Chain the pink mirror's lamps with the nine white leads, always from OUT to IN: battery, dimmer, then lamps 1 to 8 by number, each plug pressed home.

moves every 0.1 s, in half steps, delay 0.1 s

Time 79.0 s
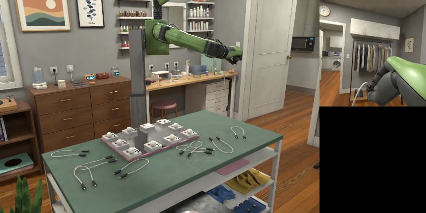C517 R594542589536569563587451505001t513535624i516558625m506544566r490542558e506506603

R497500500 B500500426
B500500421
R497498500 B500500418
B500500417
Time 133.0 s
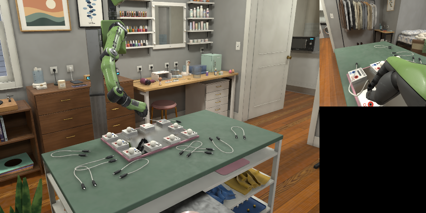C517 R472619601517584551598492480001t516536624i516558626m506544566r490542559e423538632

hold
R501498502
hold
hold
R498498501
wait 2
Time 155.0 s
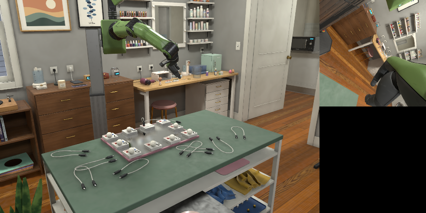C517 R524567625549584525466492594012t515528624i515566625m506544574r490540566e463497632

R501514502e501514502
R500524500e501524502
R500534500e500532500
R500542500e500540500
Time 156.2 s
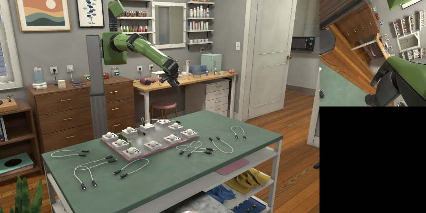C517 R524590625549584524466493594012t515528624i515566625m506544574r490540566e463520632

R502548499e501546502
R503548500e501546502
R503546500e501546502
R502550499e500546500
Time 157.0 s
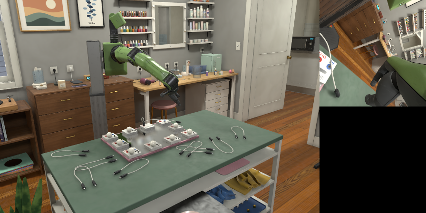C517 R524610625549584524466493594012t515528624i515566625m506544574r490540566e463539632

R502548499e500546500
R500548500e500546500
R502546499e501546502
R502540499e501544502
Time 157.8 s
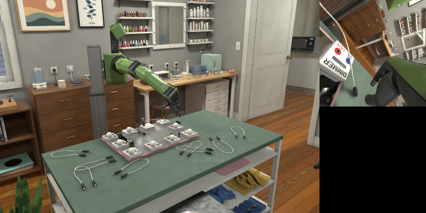C517 R524627625549584525466492594012t515528624i515566625m506544574r490540566e463558633

hold
hold
hold
R500532503493502498500t500504500i500496500
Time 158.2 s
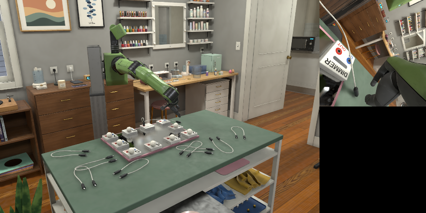C517 R524627625549584525466492594012t515528624i515566625m506544574r490540566e463558633

R499560506489506496500t500504499i500496499m500500499
R498562504491506495500t500502500i500498500m500499500
R498540501492504496500t500502499i500498499m500500499
R500520500t500506499i501494499m500500498r500500498
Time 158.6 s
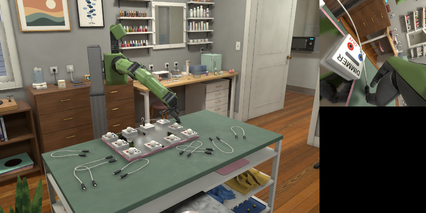C517 R524637625552584519469498595007t515531624i515563625m506543574r490540566e462559632

Rt500499500i500500501m500501500r500500501
Rt500503499i500497499m500500499r500500499
R500500500t500508498i501492497m500500497r500500497
Rt501511497i502489496r500500497
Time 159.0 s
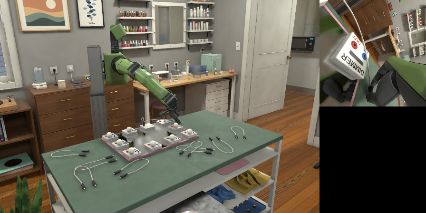C517 R524638625552584517469500595002t515534623i516559624m506544573r490540565e462560632

Ri501492498m500500497r500500497
Rm500500497r500500497
Rm500500497
Ri501491497m500500497r500501497
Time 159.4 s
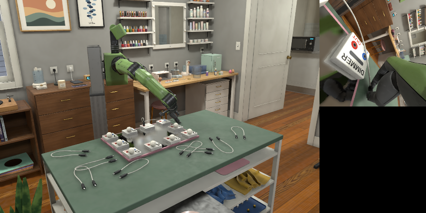C517 R524638625552584517469500595000t515536623i516558624m506544568r490541561e462560632

Rm500500497r500501497
hold
Rt501509497m500500497r500501498
hold
R500498500
R500492500503500500500
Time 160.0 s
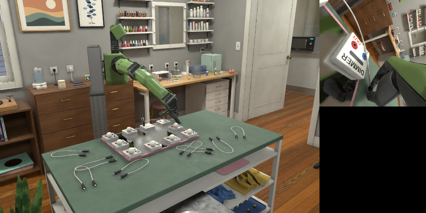C517 R524638625552584517469500595000t515536623i516558624m507544563r490542556e462560632

R500482500503498500500
R500472500504496502500
R500468500505496503500
R500472500505498503500
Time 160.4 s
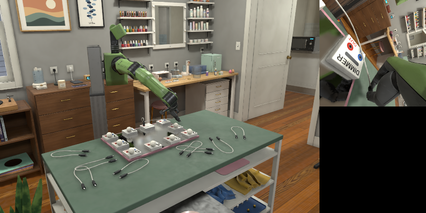C517 R524634625551584520467497594000t515536623i516558624m507544563r490542556e462559632

R500480500504498502500
hold
hold
hold
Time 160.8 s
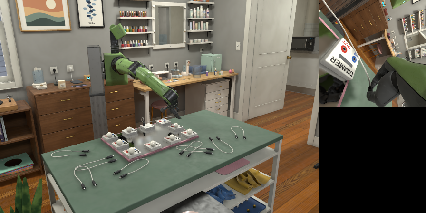C517 R524631625549584523466495594000t515536623i516558624m507544563r490542556e463558632

R499486498505510512500
R495474497511518522500
R493468495512522527500
R492470496511524529500
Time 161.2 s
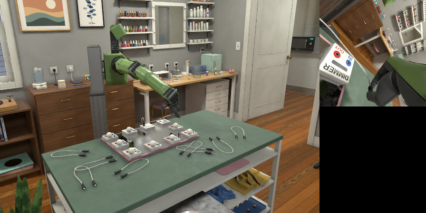C517 R523628625543587523475488596000t515536623i516558624m507544563r490542556e463558632

R492468496511524529500
R493468498511524529500
R492468496511524529500
R492466496510524531500
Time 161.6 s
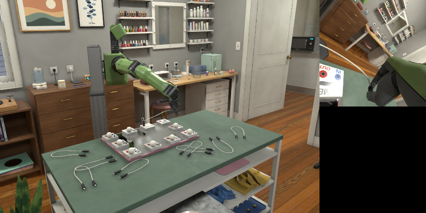C517 R521622624528593524496477597000t515536623i516558624m507544563r490542556e463557633

R491466495509522529500
R492466496510522528500
R491468495510524528500
R489468493509524529500
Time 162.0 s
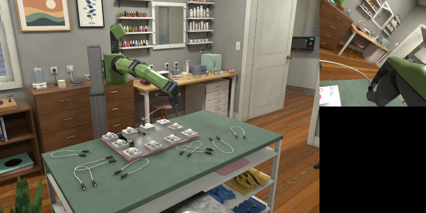C517 R519615623513595527517471594000t515536623i516558624m507544563r490542556e463556633

R489470493509524529500
R489472493510524528500
R485478492510526528500
R483484488509526529500
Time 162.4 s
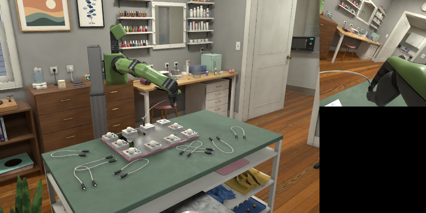C517 R516609621498594533539470587000t515536623i516558624m507544563r490542556e463556633

R479492487509526529500
R476498486509524529500
R474504485509524529500
R473508483509524529500
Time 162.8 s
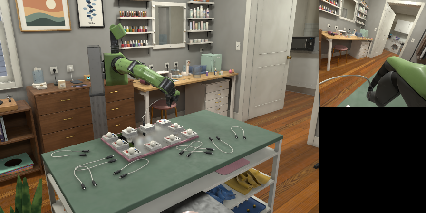C517 R511607619486590541559475576000t515536623i516558624m507544563r490542556e462557632

R469516484509526529500e486518493
R466524484507526528500
R460532484507524528500
R455542483505522527500
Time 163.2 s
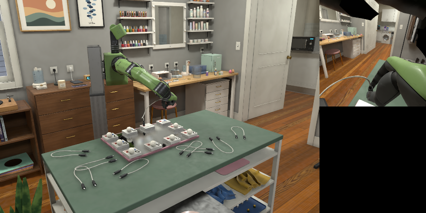C517 R504611616476583550576485563000t515536623i516558624m507544563r490542556e459560631

R462538485504518523500
R471528490503512516500
R483514496502506509500
hold
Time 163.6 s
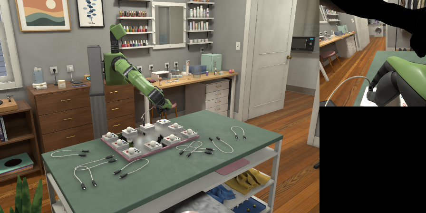C517 R497618613470578555585494553000t515536623i516558624m507544563r490542556e456565629

R498500501
Rt502509497m500501499r500501499
hold
hold
hold
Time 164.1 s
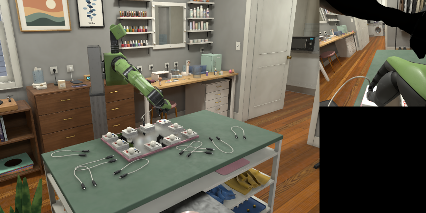C517 R496618613470577556585495553001t516536623i516558624m507545562r490543556e455565629

hold
R500496500
R500486500e500488500
R501474502e500474500
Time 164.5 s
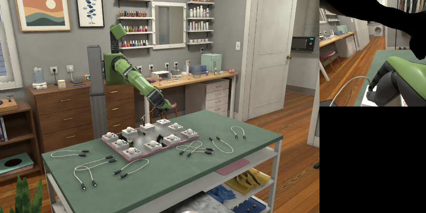C517 R496618613470578556585495553001t516536623i516558624m507545562r490543555e455565629

R501460502e500460500
R500450503e501456502
R498440501e503450500
R498446501e501452502
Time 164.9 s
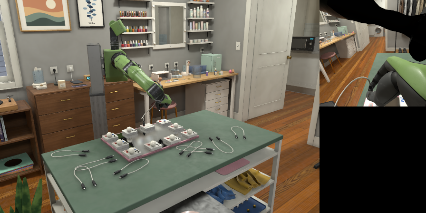C517 R496609613470577556585495553001t516536623i516558624m507545562r490543555e455558629

R498450501e500452500
R498452501e500454500
R498452501e500454500
R500452503e500452500
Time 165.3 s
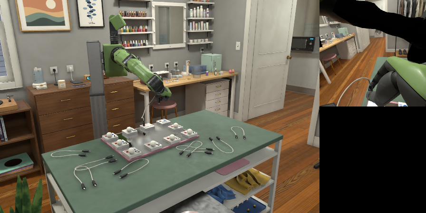C517 R496598613470577556585495553001t516536623i516558624m507545562r490543555e456548629

R500452503e500454500
R500450503e500452500
R498452501e500454500
R498452501e500454500
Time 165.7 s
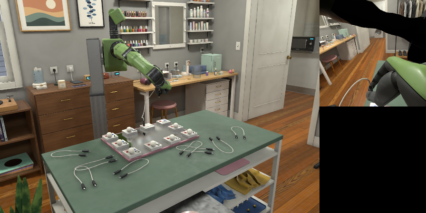C517 R496588613470577556585495553001t516536623i516558624m507545562r490543555e456538629

R498458501e499454498
R500470503e497462500
R500484503e499478498
R500494500
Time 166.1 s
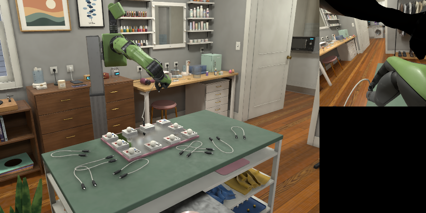C517 R496581614470578555585495553001t516536623i516558624m507545562r490543555e455528629

hold
hold
hold
R500500500
R500512503497502500500
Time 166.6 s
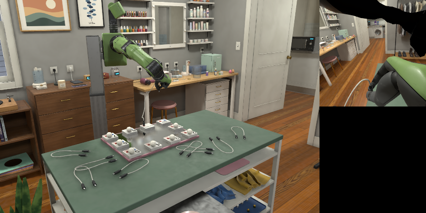C517 R496581613470578555585495553001t516536623i516558624m507545562r490543555e455527629

R500526503e494506499
R498522501
hold
R502498499
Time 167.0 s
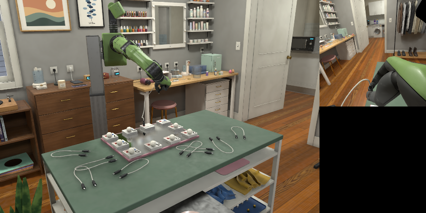C517 R496585614470578555585496552001t516536623i516558624m507545562r490543555e454528629

hold
hold
R500490500e500490500
R500480500e500480500
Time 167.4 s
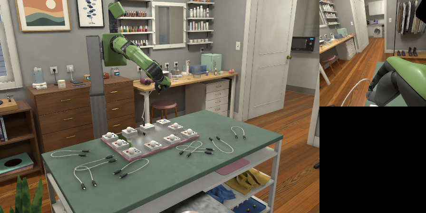C517 R496584614471578555585496552001t516536623i516558624m507545562r490543555e454528629

R500474500e500472500
R500482503e500480500
hold
R500500500
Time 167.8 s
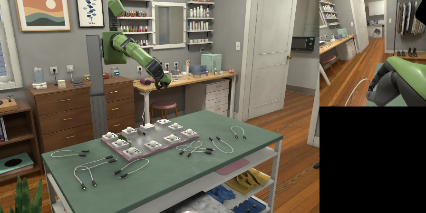C517 R496580614471578555585496552001t516536623i516558624m507545562r490543555e455524629

hold
hold
R494544499500514500500
R487588500500528500500
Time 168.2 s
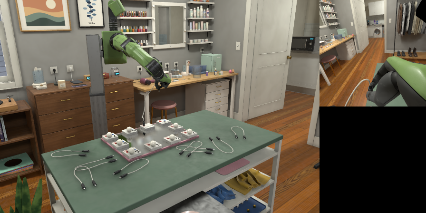C517 R496581613471578555585496552001t516536623i516558624m507545562r490543555e454524629

R479614499500536500500
R480612498498538501500t500509498
R483606501497538503500
R485596504494534502500
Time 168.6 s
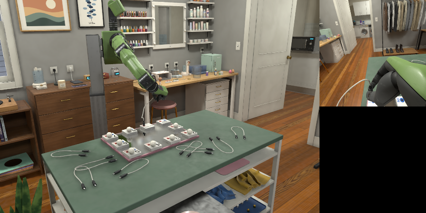C517 R493601614483578560595496532001t516536623i516558624m507545562r490543555e445532627

R488572502496526501500
R492548499496518501500t501510497i502490497
R497522500
R500508500
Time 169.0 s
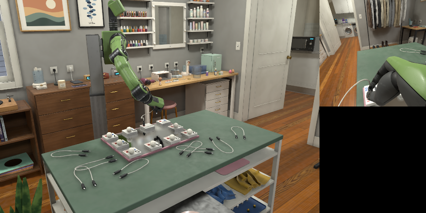C517 R491616614493579561599498513001t515536624i516558624m507545562r490543555e438539627

hold
hold
R500498500
R500488500e500490500
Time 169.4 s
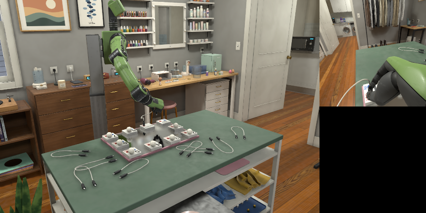C517 R491617614494580560599499512001t515536624i517558625m507545562r490543555e437539627

R500472500e500474500
R498456501e500460500
R500450503e500454500
R500452503e500452500
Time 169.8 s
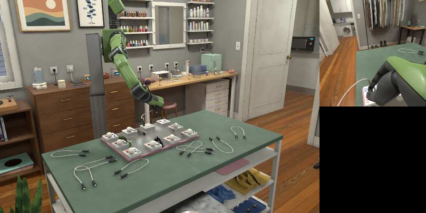C517 R491612614494580560599498513001t515536624i517558625m507545562r490543555e437534627

R500462503e497460500
R498480501e497478500
hold
hold
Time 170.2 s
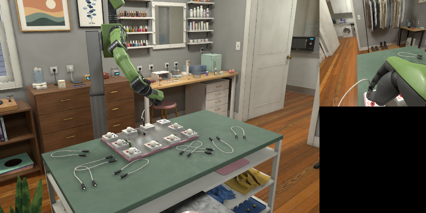C517 R491605615494580560599498512001t515536624i517558625m507545562r490543555e437526627

hold
hold
R521522516500512497500
R542546532501522494500t502511497
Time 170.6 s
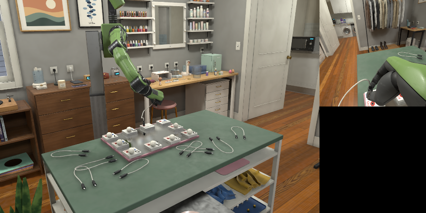C517 R491605614494580560599499512001t515536624i517558625m507545562r490543555e437526627

R548554539499526493500
R544548534499526493500
R533536524499522496500
R522524518499514498500
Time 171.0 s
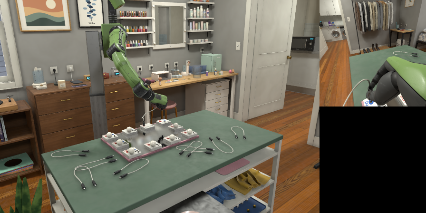C517 R500614621507579560600494496000t516536624i517558625m507545562r490543555e434532628

R512512508499508498500
hold
hold
hold
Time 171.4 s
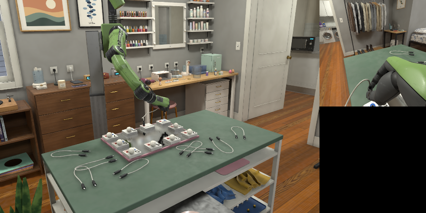C517 R504617623512580559599493489000t516536624i517558625m507545562r490543555e433534629

R497518500494508508500
R497534500490516513500
R496540501490522510500
R497536500495522504500
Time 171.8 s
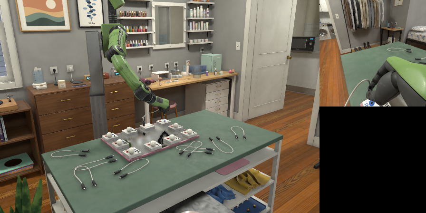C517 R503621623511582556599498484000t516536624i517558625m507545562r490543555e432534629

R497528500498518501500
R500520500500512500500
R501512502500506500500
hold
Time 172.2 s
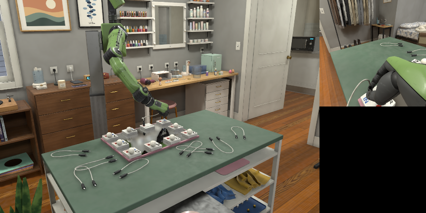C517 R503627623517583553596499472000t516536624i517558625m507545562r490543555e429537630

R500500500
hold
hold
R502504499501504502500
R502506499501506502500
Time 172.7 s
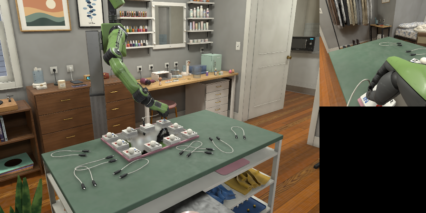C517 R503628623517583552596499470000t516536624i517558625m507545562r490543555e429537630

R502506499501506502500
R500506500500506500500
R500506500
R500506500498504501500
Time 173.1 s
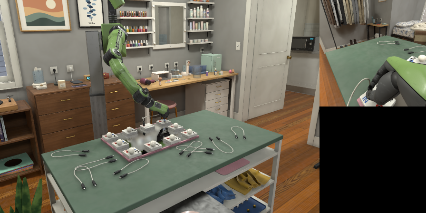C517 R503629623519583552594500466000t517536624i517558625m507545562r490543555e428538630

hold
R500504500
hold
hold
